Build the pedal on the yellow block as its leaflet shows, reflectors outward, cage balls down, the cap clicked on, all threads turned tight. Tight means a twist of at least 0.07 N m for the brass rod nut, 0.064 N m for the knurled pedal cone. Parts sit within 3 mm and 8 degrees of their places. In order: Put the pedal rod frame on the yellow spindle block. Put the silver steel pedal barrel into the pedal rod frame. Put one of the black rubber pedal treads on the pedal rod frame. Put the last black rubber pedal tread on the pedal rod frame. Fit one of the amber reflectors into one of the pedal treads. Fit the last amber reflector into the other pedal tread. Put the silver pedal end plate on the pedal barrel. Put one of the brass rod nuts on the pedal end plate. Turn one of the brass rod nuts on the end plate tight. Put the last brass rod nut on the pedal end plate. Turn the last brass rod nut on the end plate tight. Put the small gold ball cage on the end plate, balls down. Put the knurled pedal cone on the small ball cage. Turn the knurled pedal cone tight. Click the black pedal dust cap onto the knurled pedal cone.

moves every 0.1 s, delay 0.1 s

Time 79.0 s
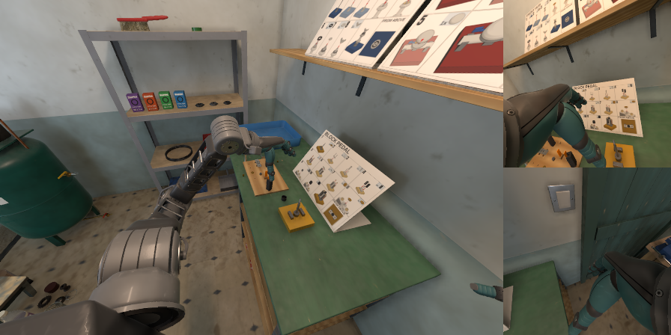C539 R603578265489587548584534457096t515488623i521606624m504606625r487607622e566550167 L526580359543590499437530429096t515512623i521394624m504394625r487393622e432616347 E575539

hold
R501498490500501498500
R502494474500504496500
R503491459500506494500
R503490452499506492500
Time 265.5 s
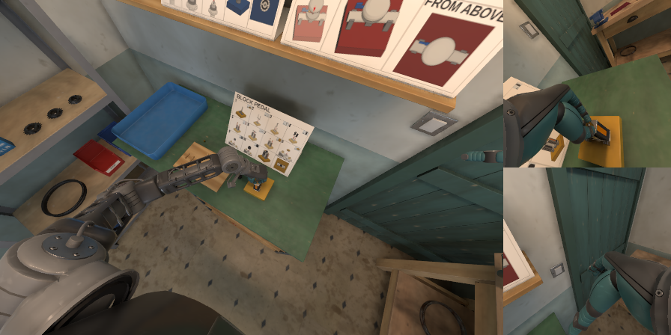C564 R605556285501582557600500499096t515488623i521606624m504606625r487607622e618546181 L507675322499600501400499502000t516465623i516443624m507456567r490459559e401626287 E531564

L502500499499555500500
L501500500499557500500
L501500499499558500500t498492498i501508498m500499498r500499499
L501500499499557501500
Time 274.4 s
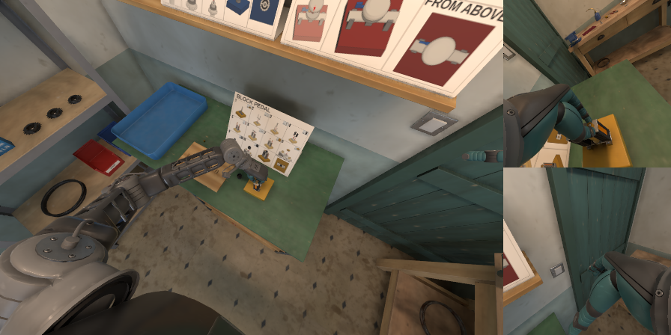C564 R605555285501582557600500499096t515488623i521606624m504606625r487607622e618546181 L507674322501600500403501525002t515467625i516444627m506457574r490460566e404624291 E531564

Lt501485495i502514494m500500497
Lm500500497r500500497
Lm500500497r500500497
Lm500500497
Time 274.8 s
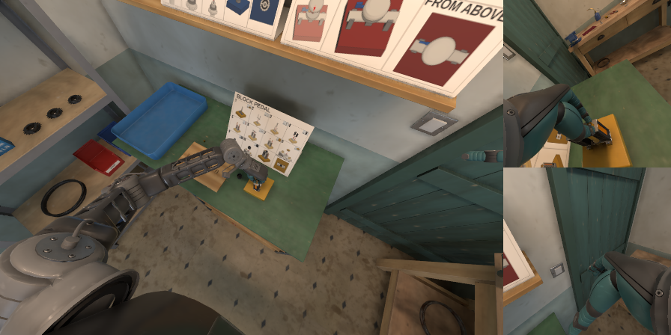C564 R605555285501582557600500499096t515488623i521606624m504606625r487607622e618546181 L507674322501600500403501525000t515465624i516444626m507456571r490460563e404624291 E531564

Lm500500497r500500497
L500500500500504500500
L500500500500511500500m500500497r500499497
L500501500500517500500
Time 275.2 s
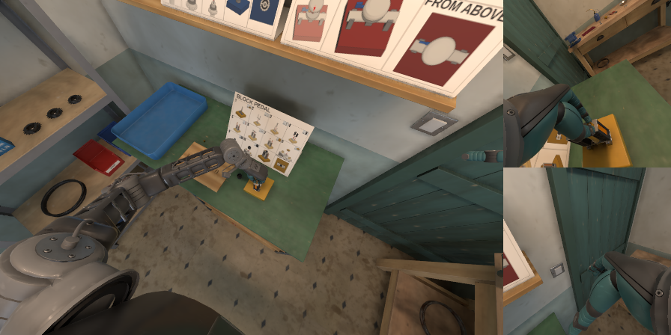C564 R605555285501582557600500499096t515488623i521606624m504606625r487607622e618546181 L507674322501600500405501530000t516465624i516444625m507456567r490460559e405624292 E531564

L500501500500519501500m500500497r500499498
L500501500500519501500
L499501500500519500500
L499501499500516500500m500499499r500498499
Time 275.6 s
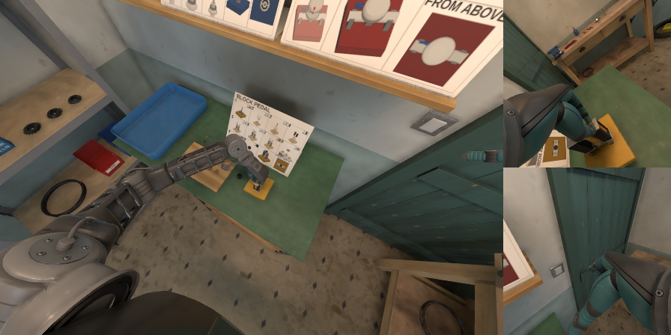C564 R605555285501582557600500499096t515488623i521606624m504606625r487607622e618546181 L507674322501600500417501555000t518465624i516443626m507456564r490458556e411623296 E531564

hold
L499501499500502501500
Lt496487496i503515495
hold
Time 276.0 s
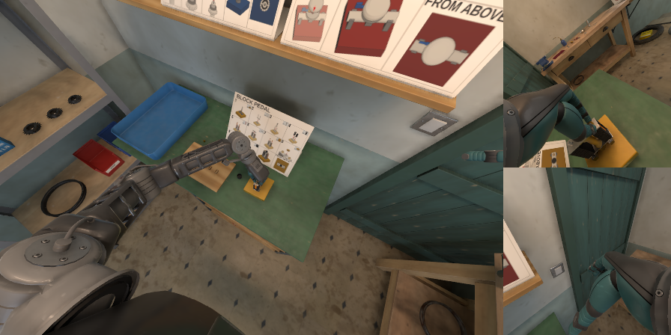C564 R605555285501582557600500499096t515488623i521606624m504606625r487607622e618546181 L507674322501600500423501564001t519465624i516443626m507455563r490456556e413622297 E531564

Lt497493498i501509497
L499501499t500499500i500501500
Lt500502500i499498500
Lt500504500i499496500
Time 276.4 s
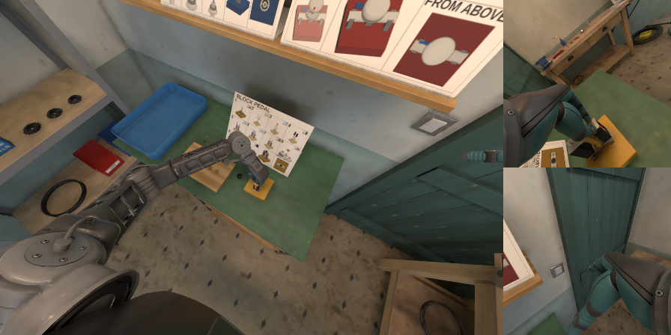C564 R605555285501582557600500499096t515488623i521606624m504606625r487607622e618546181 L507674322501600500423501564003t519466625i516441626m507455563r490456556e413622297 E531564

Li500497499
hold
Li500497500m500500501r500501501
Lt498500500m500502504r500502505
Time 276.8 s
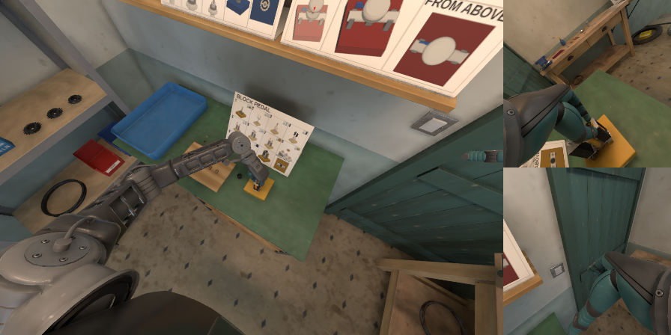C564 R605555285501582557600500499096t515488623i521606624m504606625r487607622e618546181 L507674322500600500423501564007t518469624i516438625m507455563r490457556e413622297 E531564

Li500499500m500501504r500503506
Lt498500500m500501507r500502507
Lt498500500r500501505
Lm499500505r500500504
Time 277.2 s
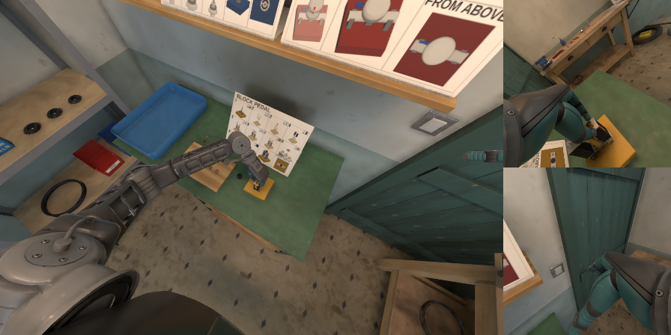C564 R605555285501582557600500499096t515488623i521606624m504606625r487607622e618546181 L507674322501600500423501564007t516469625i516437626m507457571r490460564e413622297 E531564

hold
L500492500m500500502
L500475500m500500502
L493468508500494500500
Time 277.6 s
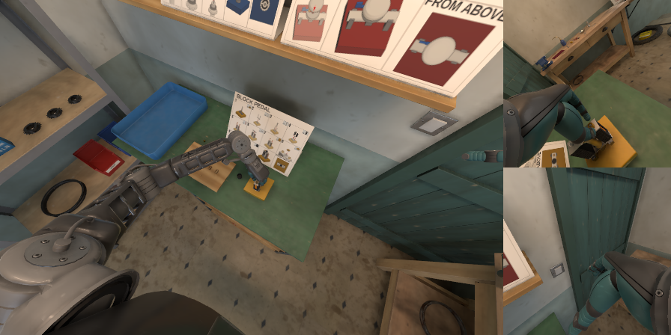C564 R605555285501582557600500499096t515488623i521606624m504606625r487607622e618546182 L507672321500600500423501564007t515469625i516437626m506457573r490460566e412622298 E531564

L480476521500483500500
L469491530500474500500
L464503535500470500500
L463511537500468500500
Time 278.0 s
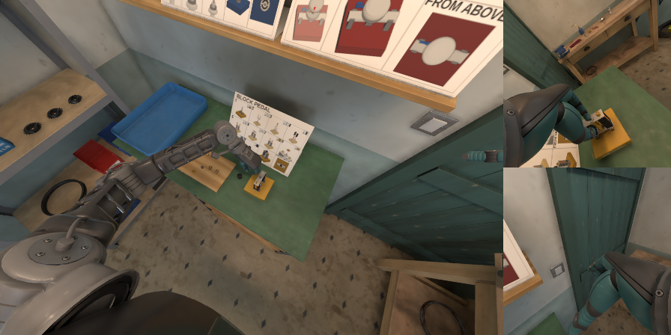C564 R605556285500582557600500499096t515488623i521606624m504606625r487607622e618546181 L495664333500600500406500534007t515469625i516437626m506457574r490460566e399617296 E531564

L463514538500468500500
L463514537500468500500
L463514537500468499500
L463514538501468500500
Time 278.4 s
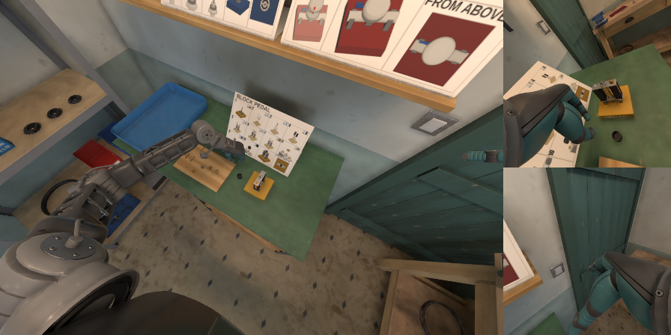C564 R605555285500582557600500499096t515488623i521606624m504606625r487607622e618546181 L481669348501600500400500492007t515469625i516437626m506457574r490460566e390615292 E531564

L463514538501468500500
L463513538500468500500
L462514537500468500500
L463514538501468500500
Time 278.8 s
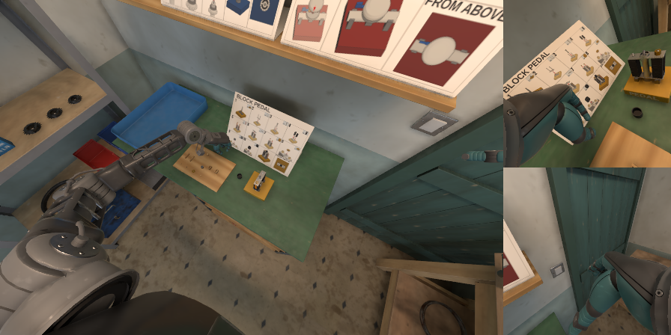C564 R605555285500582557600500499096t515488623i521606624m504606625r487607622e618546181 L464675365501600500416501446007t515469625i516437626m506457574r490460566e384613288 E531564

L464514537500468500500
L464514537500467501500
L463514538501467501500
L464514538501468501500
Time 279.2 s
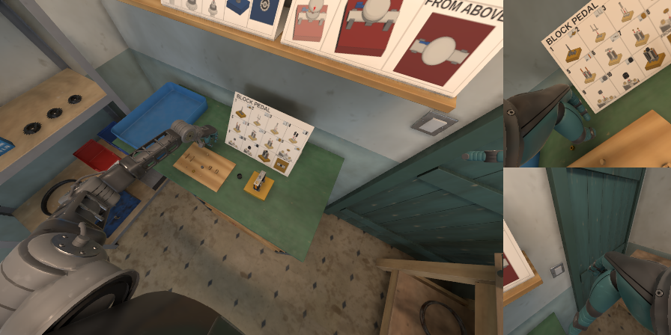C564 R605555285501582557600500499096t515488623i521606624m504606625r487607622e618546181 L446682383501600500457501410007t515469625i516437626m506457574r490460566e387618286 E531564

L464514538500468501500
L467515536500470500500
L472520530501475501500
L481525520500483501500
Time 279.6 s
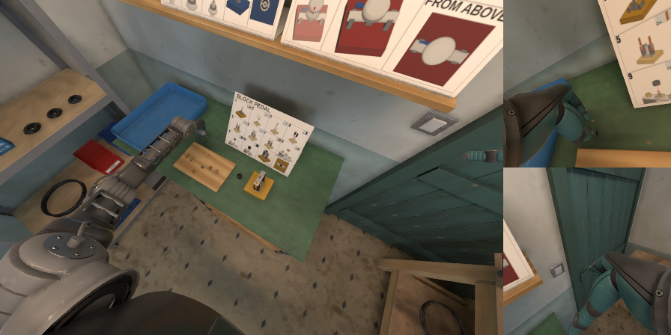C564 R605555285501582557600500499096t515488623i521606624m504606625r487607622e618546181 L433688397501600500495500400007t515469625i516437626m506457574r490460566e395621289 E531564

L492527510500491501500
L498522503
L501512500
hold
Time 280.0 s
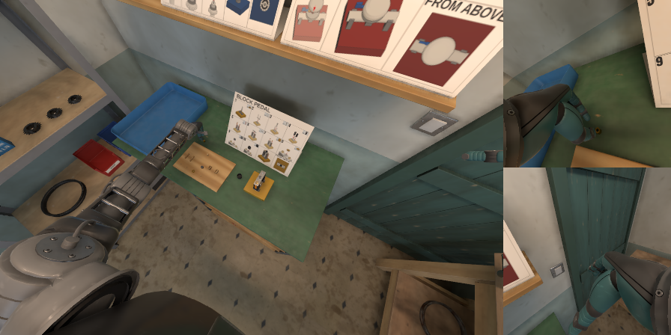C564 R605555285501582557600500499096t515488623i521606624m504606625r487607622e618546182 L429698400500600500507500400007t515469625i516437626m506457574r490460566e405624293 E531564

hold
hold
hold
L500507499t500503500i499498500
L501515498499500500500
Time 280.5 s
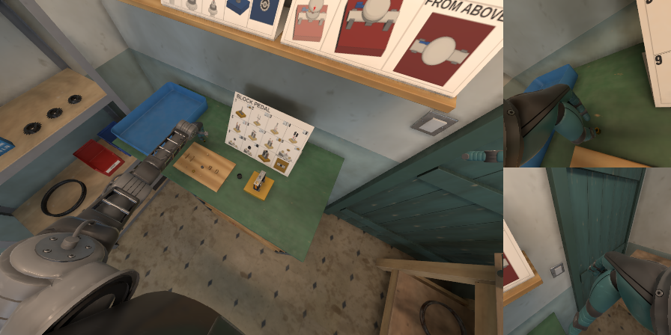C564 R605555285501582557600500499096t515488623i521606624m504606625r487607622e618546181 L429698401500600500507500400007t515469625i516437626m506457574r490460566e406624293 E531564

L501518497
L500515499i500499500
L500509500
hold
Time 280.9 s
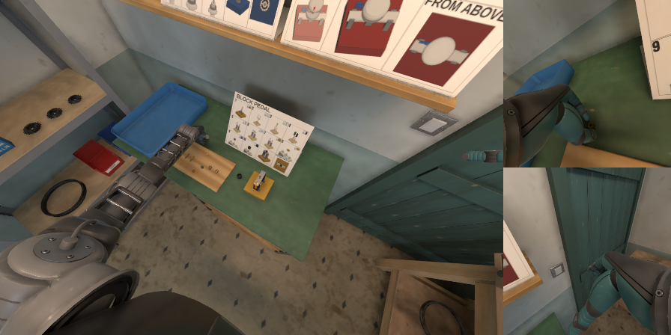C564 R605556285501582557600500499096t515488623i521606624m504606625r487607622e618546181 L429705400500600499507499400011t515472624i515435625m506457575r490460566e409625294 E531564

hold
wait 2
Lt500494500i500505500
hold
Li501506500
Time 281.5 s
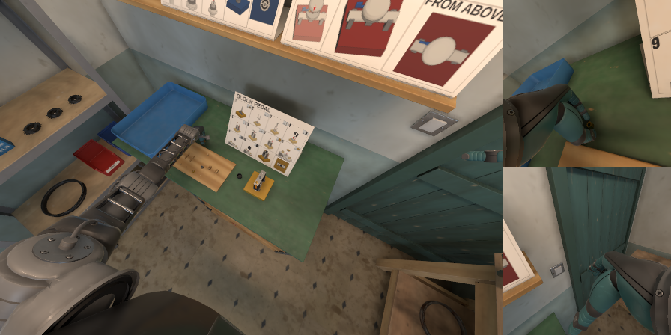C564 R605555285501582557600500499096t515488623i521606624m504606625r487607622e618546181 L429705400500600499507499400009t515471625i515436626m506457574r490460566e409625293 E531564

Lt500495500i501506500
Lt500495500i501506500
Lt500499499i500502499
Lt500495498i500505498m500500499r500500499
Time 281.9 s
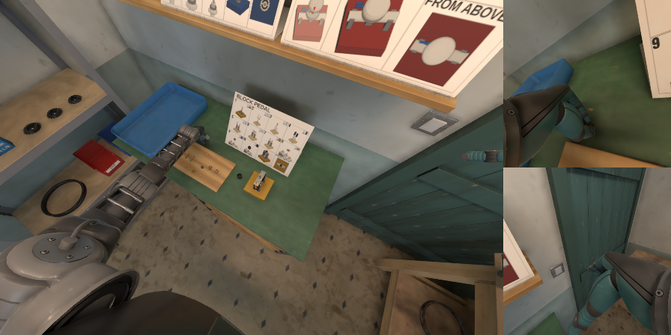C564 R605555285501582557600500499096t515488623i521606624m504606625r487607622e618546181 L429705400500600500507500400001t515465625i516442626m506457574r490460566e409625293 E531564

Lt501491496i501509496m500500497r500500497
Lt501489497i502510497
Lm500500497r500500497
Lm500500497r500500497
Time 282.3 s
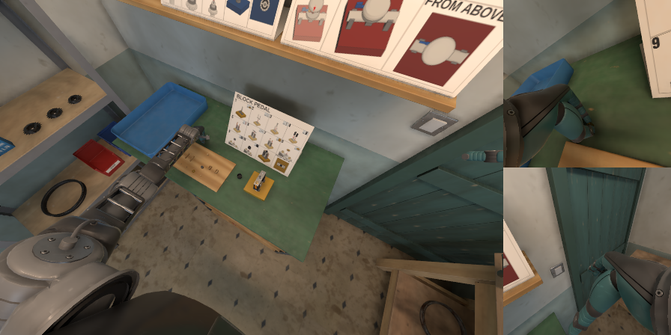C564 R605555285501582557600500499096t515488623i521606624m504606625r487607622e618546181 L429705400500600499507499400000t515465624i516443625m506457572r490460563e409625293 E531564

Lm500500497
Lt501491497i501510496m500500497r500500497
L500497500
L502484498500501500500m500500497r500499497
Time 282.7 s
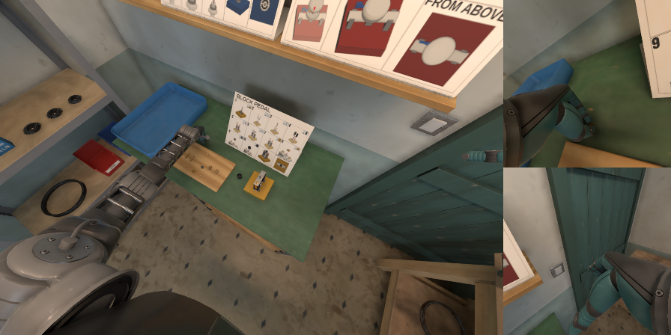C564 R605555285501582557600500499096t515488623i521606624m504606625r487607622e618546181 L429705400500600499507499400000t515464624i516443625m506456568r490459559e409625293 E531564

L506470495500505500500
L520467484500515500500t501490497m500500497r500499498
L534471473500524500500
L542478466500530500500m500499497r500499499
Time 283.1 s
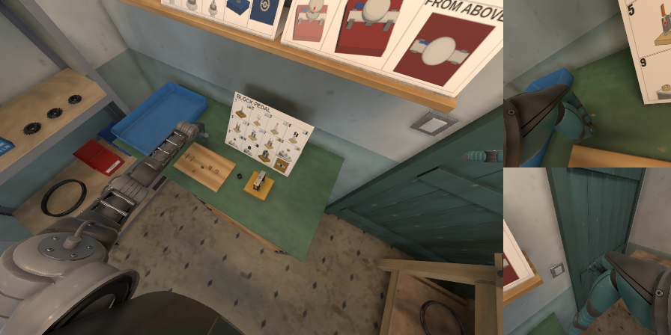C564 R605555285500582557600500499096t515488623i521606624m504606625r487607622e618546181 L435693395500600500492500400000t515465624i516444625m506456565r490458557e398624288 E531564

L544481466499532499500
L544482466499532499500
L544482466499532499500
L544483466499533500500
